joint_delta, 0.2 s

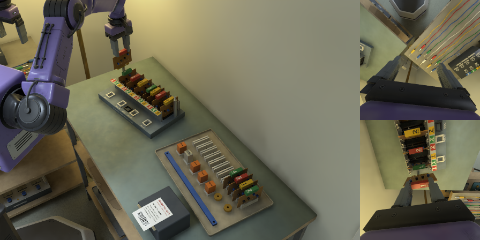R joints 130 -13 0 63 30 -77 -40, 621 -141 193, 0 0 -100, -93 37 0, 43. L joints 137 53 56 114 85 103 -161, 443 217 266, 0 0 -100, 0 100 0, 94. Torso joints 741. Base. Camera -435 -858 1018, 66 29 -69, 40 -91 0

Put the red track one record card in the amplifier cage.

R497499499504498508496487 B500500500
